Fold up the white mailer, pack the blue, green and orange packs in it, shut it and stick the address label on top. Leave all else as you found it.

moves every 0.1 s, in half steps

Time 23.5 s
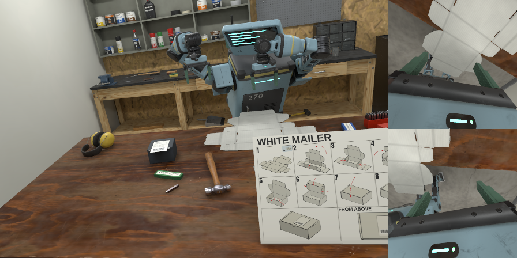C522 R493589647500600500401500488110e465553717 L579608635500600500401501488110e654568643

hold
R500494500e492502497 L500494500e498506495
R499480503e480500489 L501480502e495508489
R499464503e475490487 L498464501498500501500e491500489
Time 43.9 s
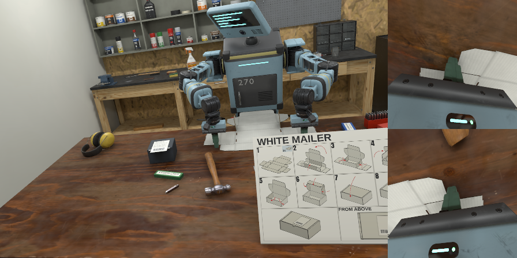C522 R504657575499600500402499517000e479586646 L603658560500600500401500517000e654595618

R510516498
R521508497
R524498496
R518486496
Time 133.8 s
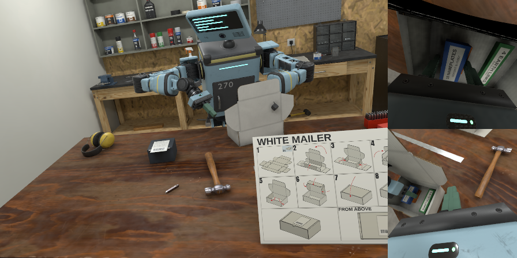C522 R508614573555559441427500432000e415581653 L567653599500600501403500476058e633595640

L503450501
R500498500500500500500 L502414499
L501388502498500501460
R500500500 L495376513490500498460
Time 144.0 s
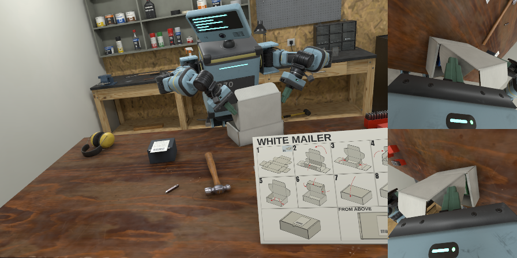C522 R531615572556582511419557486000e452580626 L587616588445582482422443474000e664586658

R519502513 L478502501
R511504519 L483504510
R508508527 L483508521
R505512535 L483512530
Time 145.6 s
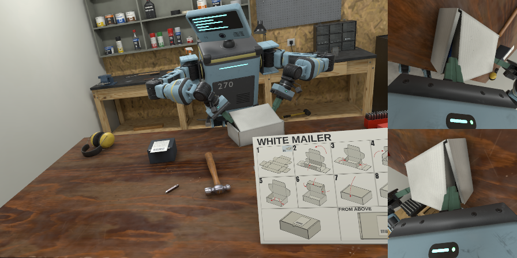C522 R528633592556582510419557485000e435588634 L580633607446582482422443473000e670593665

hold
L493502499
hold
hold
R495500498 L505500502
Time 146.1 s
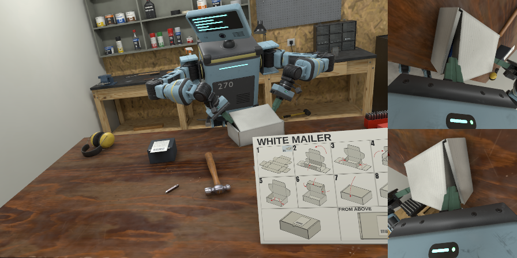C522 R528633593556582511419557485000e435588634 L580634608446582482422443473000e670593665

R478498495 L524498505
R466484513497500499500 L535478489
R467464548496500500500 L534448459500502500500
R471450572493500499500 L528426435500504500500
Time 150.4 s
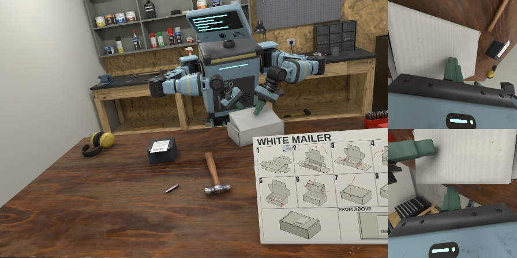C522 R548631618559581497421557476000e439584632 L556630596444582485421442479000e651591648

R441472555e442486541 L500522504
R444476536e445490540 L498532505
R473488514 L499532503
L501530502
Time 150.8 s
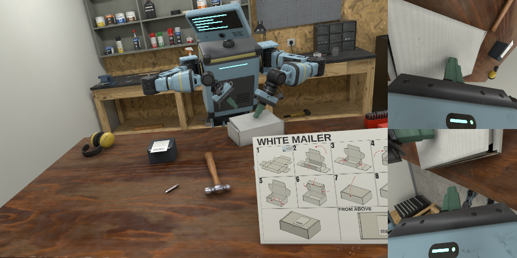C522 R539627626559580497421557476000e429582639 L556635597444582485421442479000e651593648

R501500497 L500522500
L501514497
L501508497
hold
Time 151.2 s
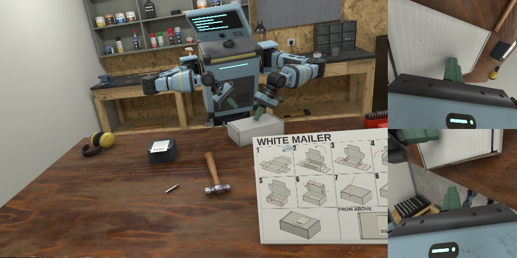C522 R539627626559581497421557476000e429582639 L556637598444582485421442480000e651595649

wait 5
R499500498
hold
hold
R497500497504502500524 L501498497
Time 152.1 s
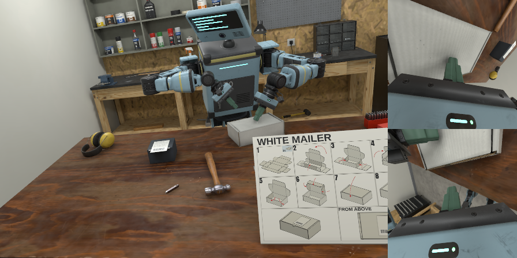C522 R539627626559581497421557476000e429582639 L556637598444582486421442480000e651595649

R479498483529514500500 L501478497
R459494468553528501500 L499454498
R447492460564536500500 L498450501
R445492461566536501500 L498464501
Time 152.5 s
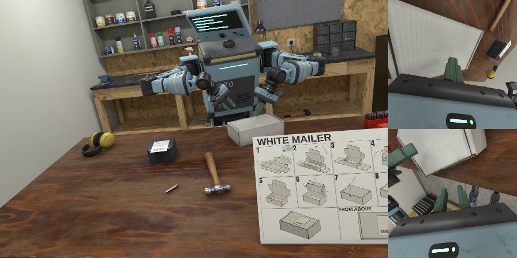C522 R531626620559580512420559509024e426584641 L556630597444582485421442479000e651591648

R448494462568536500500 L500482500
R449492459566536501500e494508505
R447494460566536501500e495506504 L500498500
R447492460566536501500e497510503
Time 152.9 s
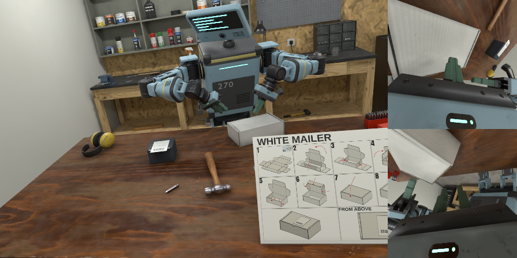C522 R520624611565569533428541556024e424587643 L556628597445582486421443479000e651590648

R448492462566536501500e497512503
R447494460566536501500e500514500
R447494460566536501500e500514500
R447492460564534502500e501512502
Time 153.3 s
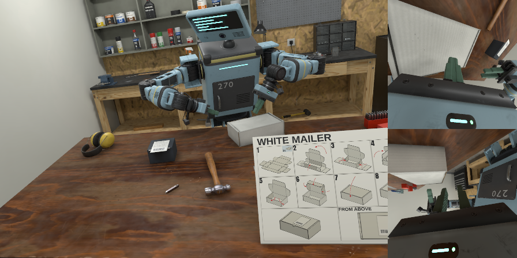C522 R508623602575550544448504585024e424589643 L556628597444582485421443479000e651590648

R446494463564534502500e501514502
R447494460565536499500e499512503
R447496460566536501500
R447494460566536501500
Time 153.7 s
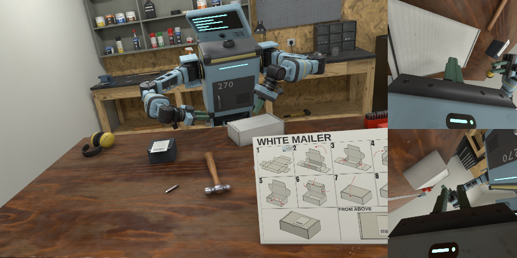C522 R497622594586530542472460587024e424592643 L556628597444582485421443479000e651590648

R447492460566536501500
R445494461566536501500
R446494463566536501500
R445494461566536501500
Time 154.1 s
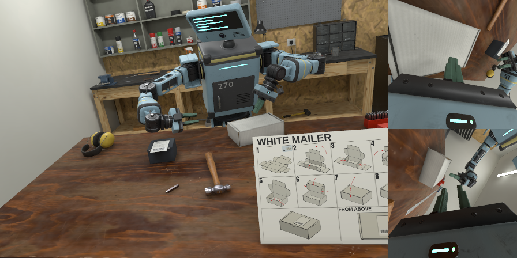C522 R485620585595514527494422562024e422594645 L556628597444582485421443479000e651590648

R447494460566536501500
R447494460566536501500e484492518
R448492462565536499500e482486519
R451492463561534499500
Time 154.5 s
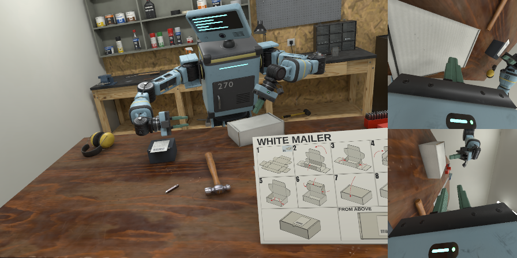C522 R474618577600507505506402517024e419593649 L556628597444582485421443479000e651590648

R468498477539522500500
R490500491
hold
hold
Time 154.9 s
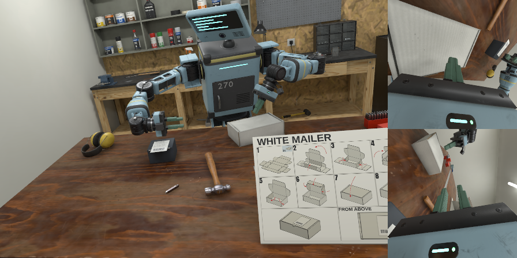C522 R470618574600507496507400499024e418593650 L556628597444582485421443479000e651590648

hold
hold
B501498500
B503494499
B505488498
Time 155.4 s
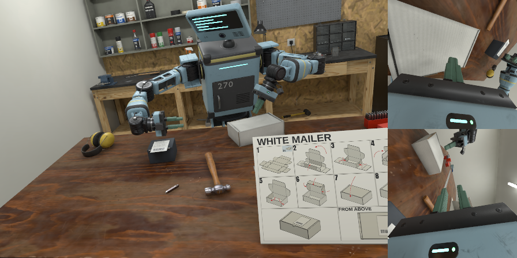C522 R470618573600507496507400500024e417593650 L555628597444582485421442480000e650590647

B508482497
B510476497
B512471496
B514467496
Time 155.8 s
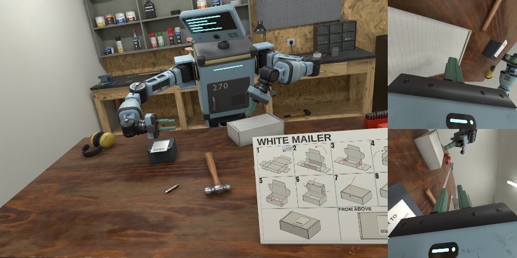C522 R459618569600507495507400500024e407593646 L545628592444582486421442480000e640590641

B515465495
B515465495
B515466495
B514467495
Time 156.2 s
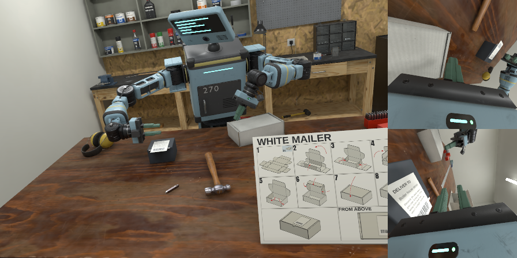C522 R442618562600507494507400500024e391593640 L528628583444582487420443481000e624590632

B513470495
B511473496
B509478497
B507484498
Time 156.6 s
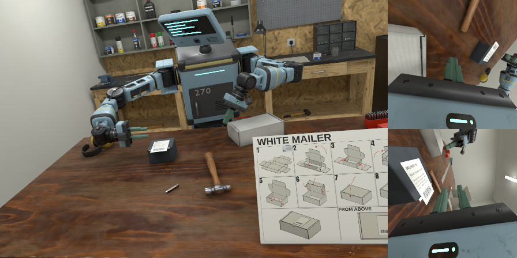C522 R429618557600507493507400499024e379593636 L515628577444582488420443482000e612590625

B504491499
hold
hold
hold
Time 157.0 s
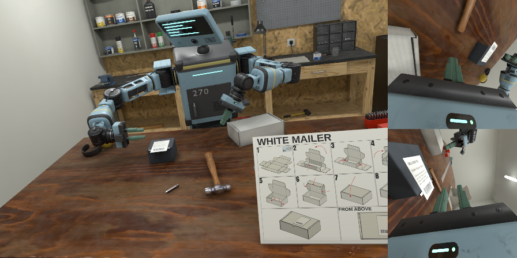C522 R427618556599507493507400500024e377593635 L513628576444582488420443483000e610590623

hold
R497502499
hold
hold
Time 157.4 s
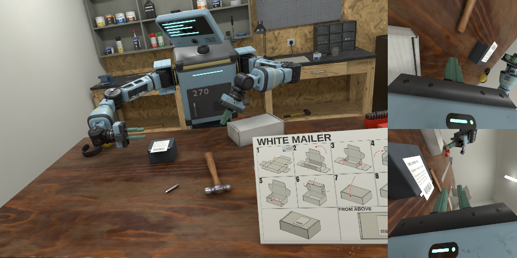C522 R427618556599507493507400500024e377593635 L513628576444582488420443483000e610590623

hold
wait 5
R494534487
R488568477500498500500
R489576474
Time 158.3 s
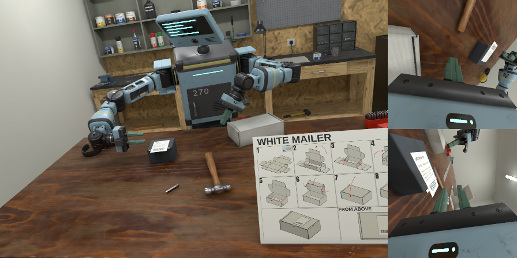C522 R425625554600507493507400499024e381597630 L513628576444582488420443483000e610590623

R492562477
R501554482
R529544487
R555530491500498500500
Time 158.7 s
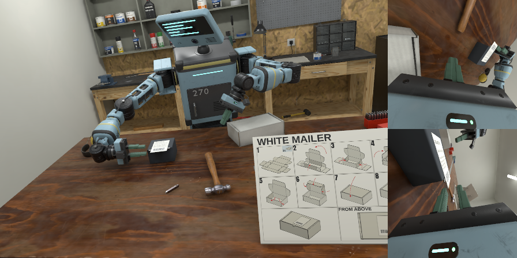C522 R427637550600507494507400499024e392606623 L513628576444582488420443483000e610590623

R552516494
R534506498501500502476
R515502500
R503500501
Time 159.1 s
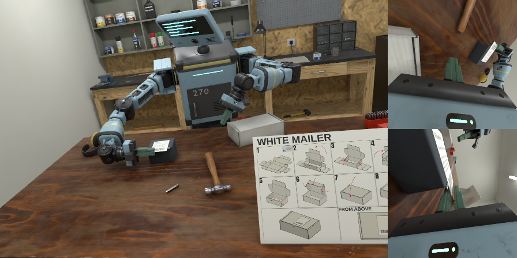C522 R435639549600507495507400499002e392606623 L513628576444582488420443483000e610590623

hold
R498498501493500499500
R499488503473500493500
R500478504454500490500
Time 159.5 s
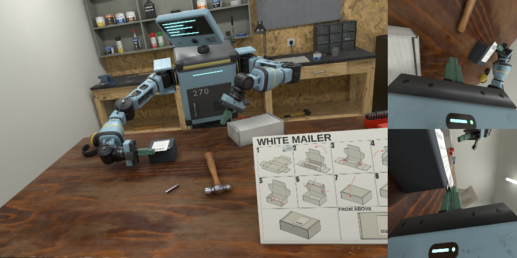C522 R435638549600504494505400508000e391606624 L513628576444582488420443483000e610590623

R500470509443498495500e484490514
R500460515442498502500
R502450519451500502500
R502448523466500502500
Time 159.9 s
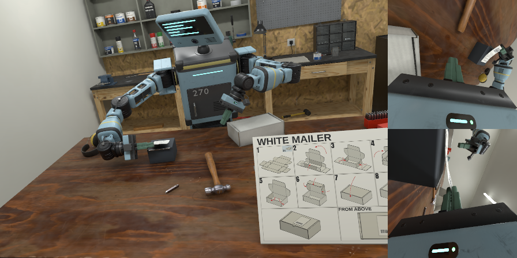C522 R435630552600500494503411546000e385603628 L513628576444582488420443483000e610590623

R502446523483500501500
R501444522
R501448513511500500500
R499454503519500498500
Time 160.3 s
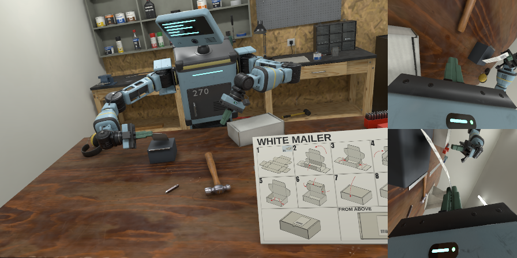C522 R435620556600500494503415552000e378597634 L513628576444582488420443483000e610590623

R500468500519498498500
R499480498
R500492500504500498500
R500496500
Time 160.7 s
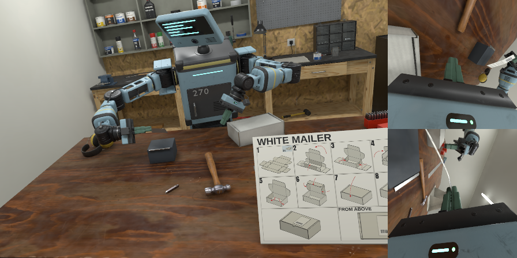C522 R435613556600500495502410543000e377595635 L513628576444582488420443483000e610590623

R500500500
hold
hold
R554500513501496502500e498492501 L544496524503500488500
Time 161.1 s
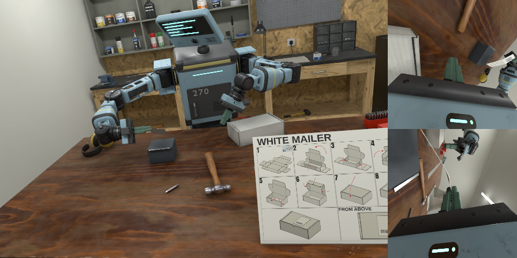C522 R435613556600500494502410543000e377595635 L513628576444582488420443483000e610590623

R608500526501492502500e501492497 L587494549506500473500
R635498532500490500500e509496490 L610490560508498468500
R633502533500490500500e514502483 L611492562508498468500
R630502532500490500500e522504475 L609494559509500465500
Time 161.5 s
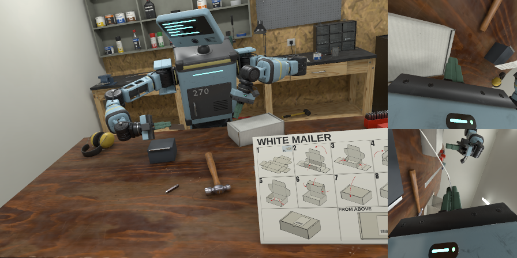C522 R460614563600500501500409542000e379594632 L534626588462592491410461480000e621583631

R629500530500490500500e528506470 L607492559509500465500
R632498531500490500500e538506461 L608492561510498467500
R632500531502490499500e543508459 L607494559510498467500
R630498532500492500500 L598492553507500471500
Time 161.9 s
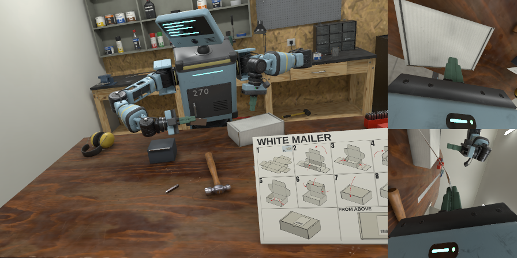C522 R488613570600500509496409542000e387596625 L556624600485599496404484477000e631578641

R630502532501492502500 L584494546506500473500
R628500531500490500500 L561496534506500480500
R629500530500490500500e577508452 L538498520505500487500
R629502530500492500500e584506454 L517500510
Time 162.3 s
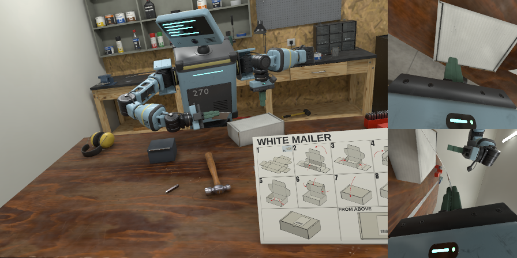C522 R516613577599500516493409542000e401598615 L569623608499600500403499477000e636577648

R627500529500492500500
R615502528501492502500
R600498523500492500500 L500500500
R571500517
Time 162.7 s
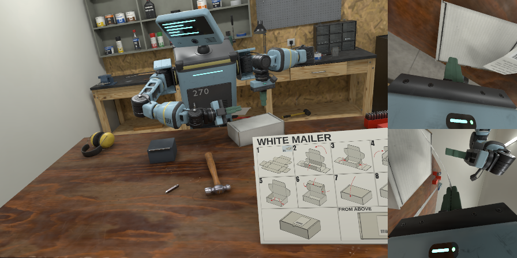C522 R541613583598500522491409541000e420600607 L570623608500600500403500477000e636576648

R542500510500498500500
R517500503
hold
hold
